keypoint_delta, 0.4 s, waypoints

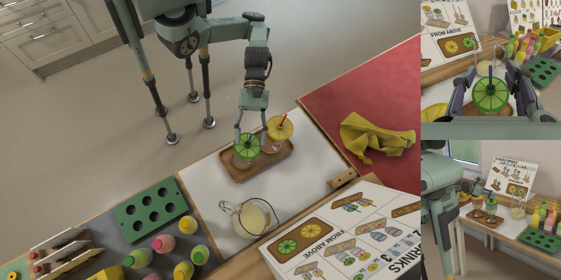R 111 675 273, -9 36 -93, -100 0 9, 60. Base. Camera 905, -1 93 37, 100 1 0

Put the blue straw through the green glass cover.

R504441528 B500500500
